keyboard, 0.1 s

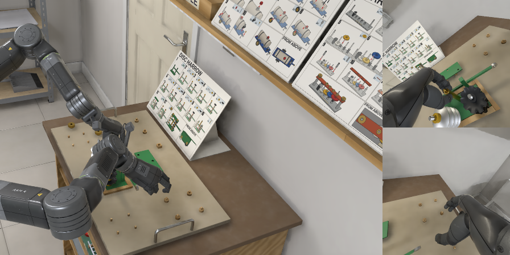R -29 999 1126, 13 91 40, 95 0 -30, 69, tips 15 5 124, 24 89 126, 6 89 125, -10 40 66, -21 39 60. L -176 1027 1323, 3 100 -4, -88 1 -47, 7, tips 15 -35 124, 24 -57 126, 6 -57 125, -10 -43 56, -22 -42 51. Base. Camera 1157, 5 56 82, 100 -9 0

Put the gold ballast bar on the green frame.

L> f2 x7
